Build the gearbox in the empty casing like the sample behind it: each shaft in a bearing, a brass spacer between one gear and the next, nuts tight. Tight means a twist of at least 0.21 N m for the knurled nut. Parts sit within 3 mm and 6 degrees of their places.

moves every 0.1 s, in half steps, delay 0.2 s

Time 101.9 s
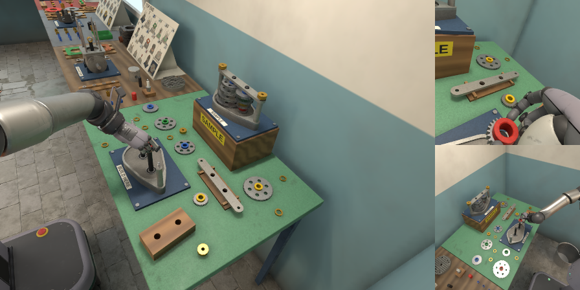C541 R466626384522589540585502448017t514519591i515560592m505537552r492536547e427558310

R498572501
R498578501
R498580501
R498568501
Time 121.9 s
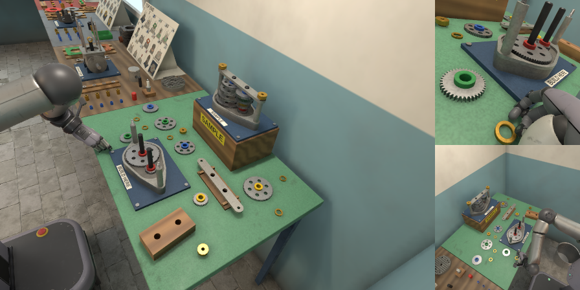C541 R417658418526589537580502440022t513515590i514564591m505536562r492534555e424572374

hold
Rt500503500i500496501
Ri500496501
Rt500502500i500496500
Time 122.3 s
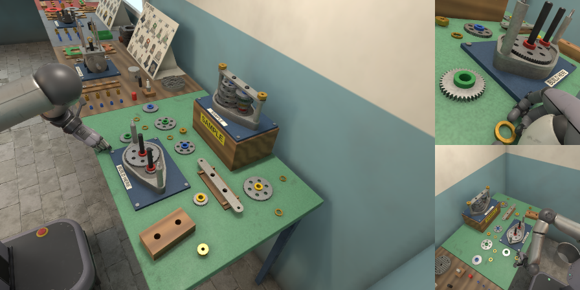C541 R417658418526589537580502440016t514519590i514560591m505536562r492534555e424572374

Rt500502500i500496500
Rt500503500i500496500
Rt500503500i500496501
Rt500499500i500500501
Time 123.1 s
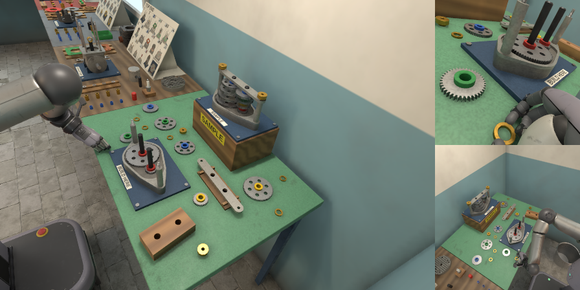C541 R417658418526589537580502440011t514522590i515555591m505536561r492534554e424573374

R500482500i501496499m500500497r500500498
R500472500t500502499i500497499r500500498
R500456500
R501438498r499501499
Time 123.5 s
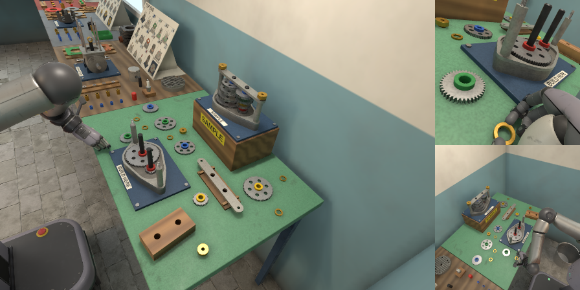C541 R417656418526589537580502440010t514522590i515555591m505536557r492534551e424571373

R512426492e510456457
R529424485
R538434480
R540452480
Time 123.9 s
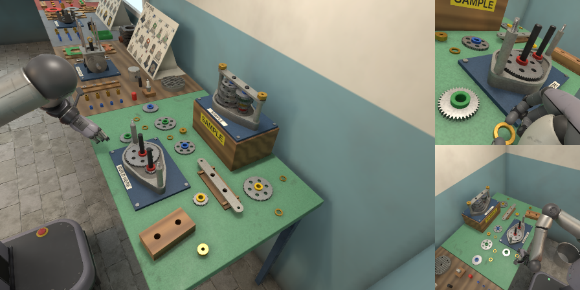C541 R419645417526589538580502440010t514523590i514555591m505536557r491535550e425564367

R529470485
hold
hold
R500498500
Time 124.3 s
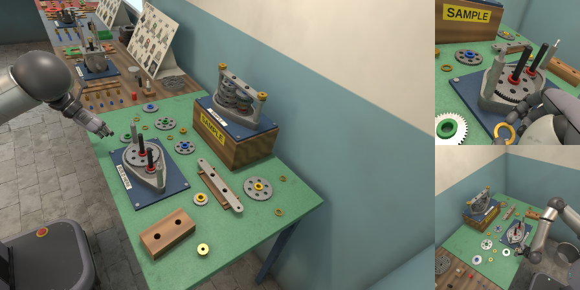C541 R425639414526589538580502440010t514523590i514555591m505536557r491535550e427560359

hold
hold
R501474498
R510450493500498500500
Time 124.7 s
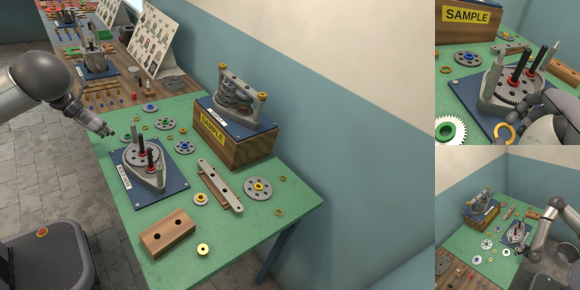C541 R425639414526589537580502440010t514523590i514555591m505536557r491535550e427560359

R533428478501494502500
R559424459501492502500
R585432441501492502500
R597444433501492502500
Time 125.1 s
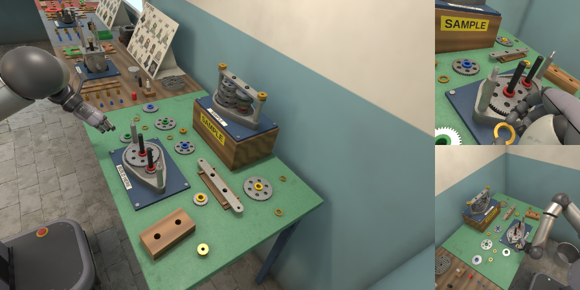C541 R430629411524589538582503442010t514523590i514555591m505536557r491535550e428554349

R597460433501492502500
R587472441501492502500
R565490453e504522417
R545504468500496500500
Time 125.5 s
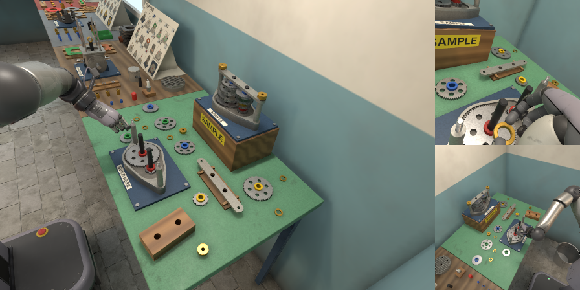C541 R446621400521589540584504446010t514523590i514555591m505536557r491535550e429553327

R525510484
hold
R502502499
hold
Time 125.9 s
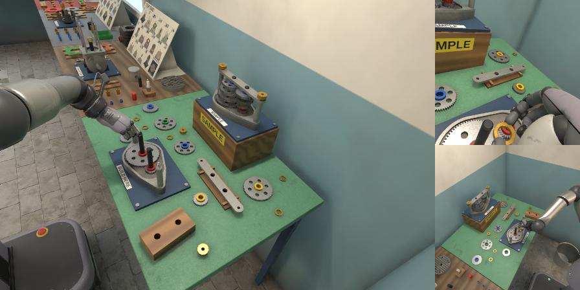C541 R452622396520589540585504448010t514523590i514555591m505536557r491535550e430556321

hold
R509500510
R520502519501500502500
R524508524501500504500
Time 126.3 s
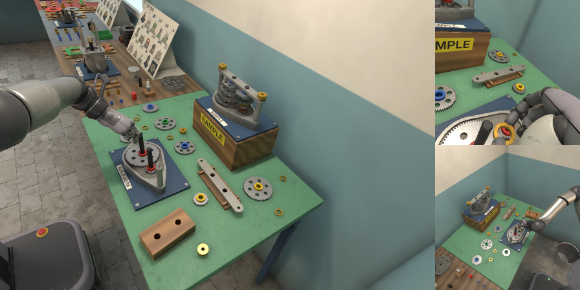C541 R452622396520589540585504448010t514523590i514555591m505536557r491535550e430557321

R521512521
R512518513
R504524505
R501538502
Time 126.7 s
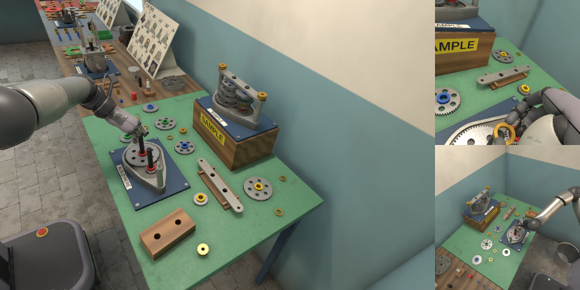C541 R456624399518590541585506448010t514523590i514555591m505536557r491535550e431558324

R498554501
R498572501
R498580501
R498576501
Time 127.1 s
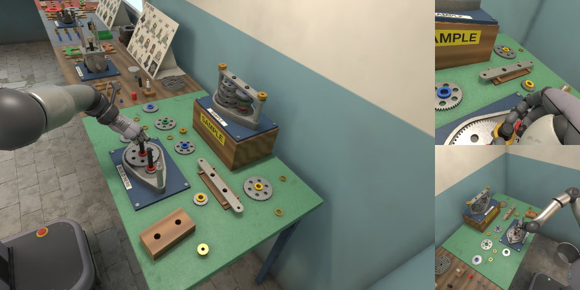C541 R456633399518589541585506448010t514523590i514555591m505536557r491535550e433561326

R498562501
R498538501
hold
hold
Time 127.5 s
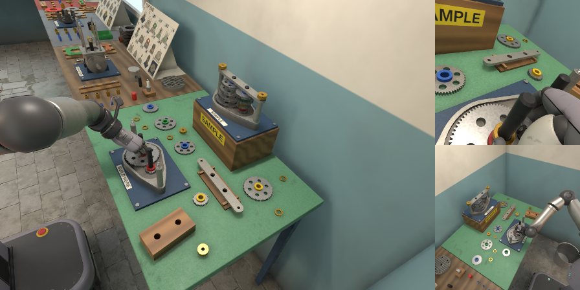C541 R457644399518589541585506448010t514523590i514555591m505536557r491535550e435565330

hold
hold
Rt500501500i500498500
Rt500501500i500499500
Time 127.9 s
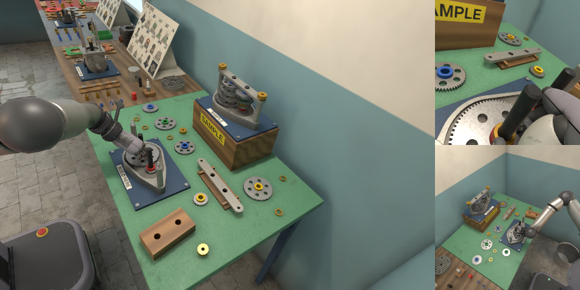C541 R456645399518589541585506448010t514523590i514555591m505536557r491535550e435566330

Rt500498500i500502500
Rt500496501i500503500
Rt499495500i499505500
Rt499493500i499508500m500500502r500499502
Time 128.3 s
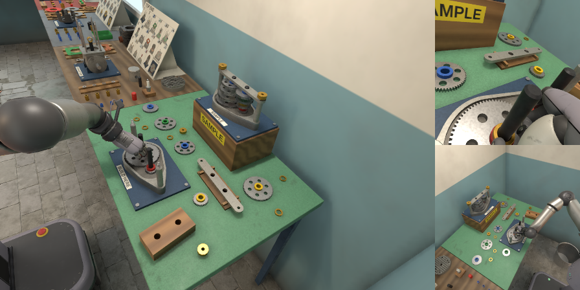C541 R456645399518589541585506448014t514520591i514557592m505536557r491535550e435566330

Rt499495499m500500504r500499503
Rm500500504r500499504
Rm500500503
Rm500500502
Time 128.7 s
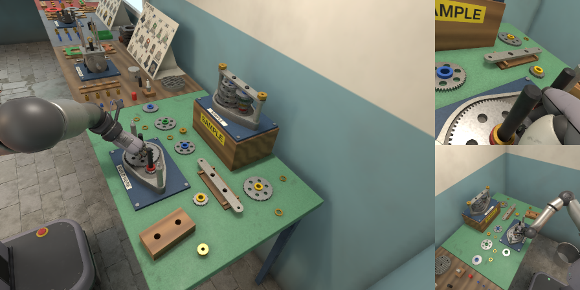C541 R457644399518589541585506448023t513514590i513564592m505536560r491534553e435566330

Rr500500501
hold
hold
hold
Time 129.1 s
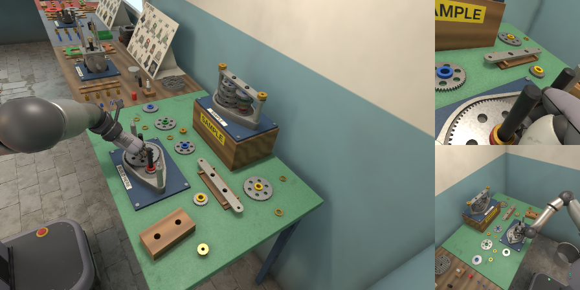C541 R457644399518589541585506448023t513514590i513564592m505536562r491534555e435566330

R498476501
R498448501e492482481
R498412501e484466469
R496388501e479458465
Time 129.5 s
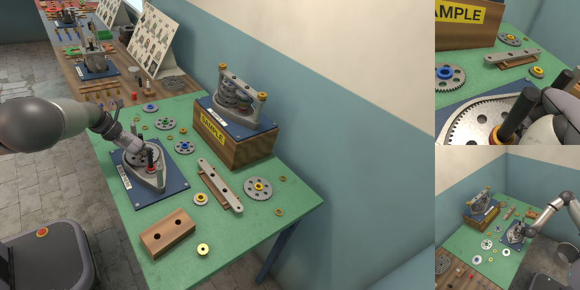C541 R457641399518589541585506448023t513514590i513564592m505536562r491534555e435564329

R497372503e473452464
R494368508
R487374527
R478392551499498498500
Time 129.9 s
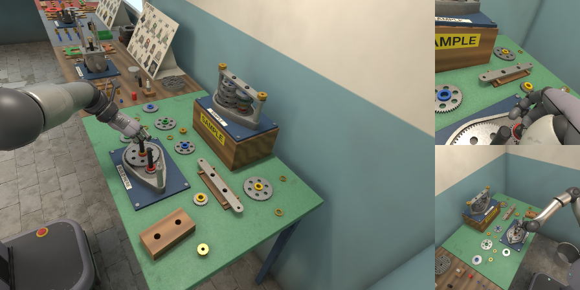C541 R456619400519589541585506448023t513514590i513564592m505536562r491534555e431557323

R466438581499496498500
R458488602
R452532612499496498500
R453556614499496498500
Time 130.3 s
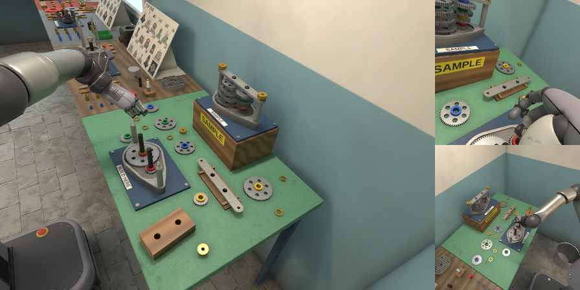C541 R452609410519589541586505449023t513514590i513564592m505536562r491534555e427550332

R454566610499494498500
R453570608499494498500
R455570607499494496500
R455572607
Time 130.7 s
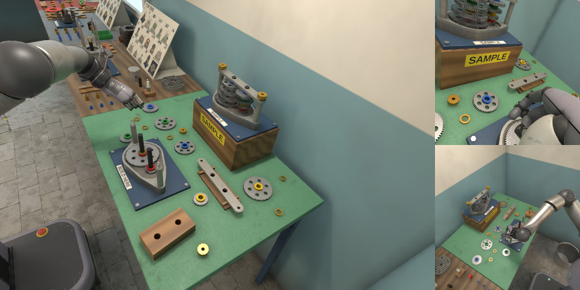C541 R444619429518590540587504451023t513514590i513564592m505536562r491534555e426553353

R456576603501496496500
R458584596501496498500
R464592582501496498500
R471596565501496498500
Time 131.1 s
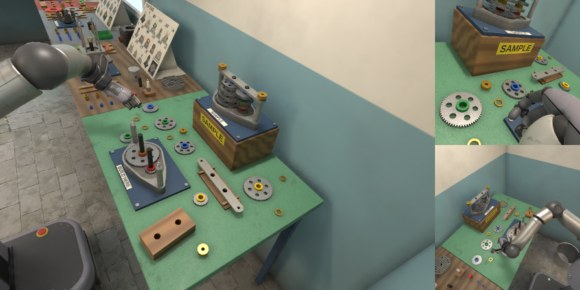C541 R437632447519589540588502453023t513514590i513564592m505536562r491534555e420563373

R481586541
R488568522
R494540508502498499500
hold
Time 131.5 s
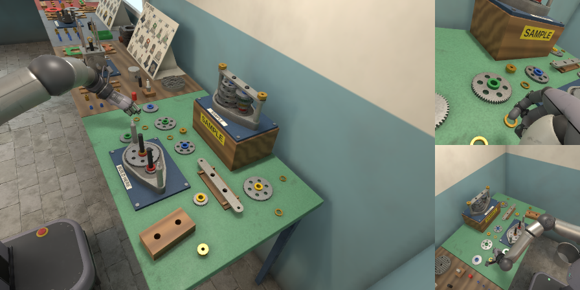C541 R433647456519589541589501455023t513514590i513564592m505536562r491534555e416574383

hold
hold
hold
hold
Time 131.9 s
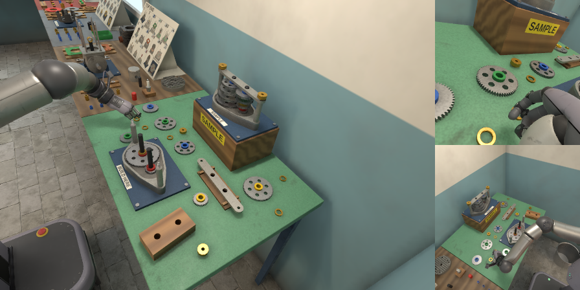C541 R433650456519589541589502455023t513514590i513564592m505536562r491534555e415575384

hold
R500498500
hold
hold
